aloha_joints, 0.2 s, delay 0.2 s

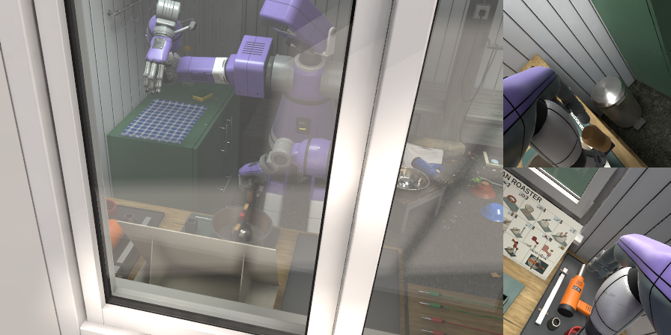R joints -2 78 78 120 95 -111 20, 284 -424 477, 0 0 -100, 100 0 0, 96, tips 15 -12 123, 21 106 124, 4 106 125, -13 107 122. L joints 85 18 -92 110 78 -51 -19, 290 -129 134, 0 -4 -100, 30 95 -4, 23, tips 15 -21 124, 15 -74 125, 6 -44 68, -10 -41 61. Torso joints 493. Base. Camera 1697 146 1087, -84 -16 -51, -22 97 5
[1.477, 0.317, -1.611, 1.918, 1.357, -0.891, -0.338, 0.24, 0.015, -0.021, 0.124, 0.015, -0.074, 0.125, 0.006, -0.044, 0.068, -0.010, -0.041, 0.061, -0.040, 1.369, 1.362, 2.094, 1.659, -1.934, 0.352, 1.00, 0.015, -0.012, 0.123, 0.021, 0.106, 0.124, 0.004, 0.106, 0.125, -0.013, 0.107, 0.122, 0.493, 0.000, 0.000, 0.000]

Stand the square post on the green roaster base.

[1.507, 0.319, -1.600, 1.940, 1.376, -0.905, -0.317, 0.25, 0.015, -0.020, 0.124, 0.015, -0.074, 0.125, 0.007, -0.044, 0.073, -0.010, -0.040, 0.065, -0.038, 1.370, 1.364, 2.093, 1.660, -1.936, 0.352, 1.00, 0.015, -0.012, 0.123, 0.021, 0.106, 0.124, 0.004, 0.106, 0.125, -0.013, 0.107, 0.122, 0.492, 0.000, 0.000, 0.000]
